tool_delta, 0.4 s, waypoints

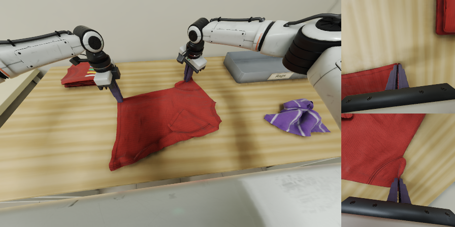R 91 410 530, -3 97 25, -62 -22 75, 5. L -242 411 380, 0 100 0, -15 0 99, 4. Base. Head -7 54. Camera 433, 0 81 58, 100 0 0

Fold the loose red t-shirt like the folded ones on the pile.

R496501502498500501501 L511521500500500503502 B500500500 E501500
